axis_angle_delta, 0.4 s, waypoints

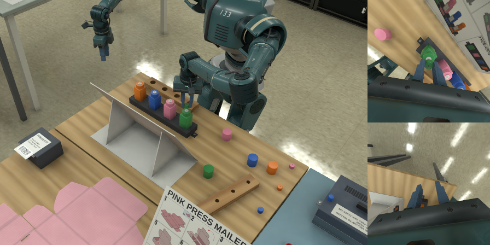R 498 -299 1012, 0 2 -100, -64 -77 -1, 33. L 316 139 1000, 1 1 -100, 82 -58 0, 20. Base. Camera 934 1147 2050, -37 -61 -70, -88 48 4

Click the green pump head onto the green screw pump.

right position: 0.0 0.0 0.0
left position: 0.1 0.1 -0.8; gripper: 0.0
base: 0.0 0.0 0.0
